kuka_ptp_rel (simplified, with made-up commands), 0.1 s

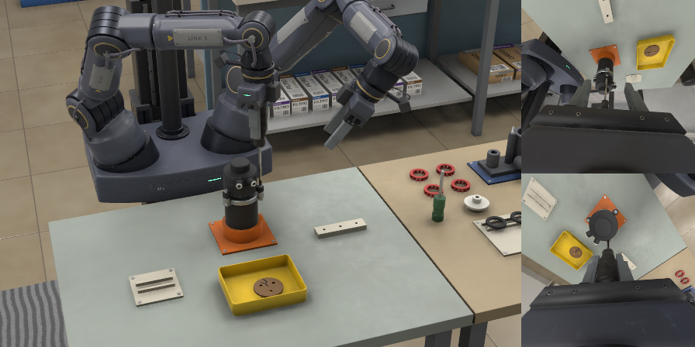R joints -30 47 33 62 -34 94 10, 432 106 282, 0 0 -100, -76 65 0, 29. L joints 27 31 29 65 -2 98 -108, 486 250 270, -19 -54 -82, 94 -34 0, 61. Torso joints 532. Base. Camera 1968 -352 1146, -82 24 -52, 30 95 -2

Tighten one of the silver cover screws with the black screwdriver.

R: PTP_REL {A1 -1.33, A2 -0.38, A3 -2.55, A4 -0.32, A5 1.61, A6 -0.24, A7 10.69}
R: GRIP(18.6)
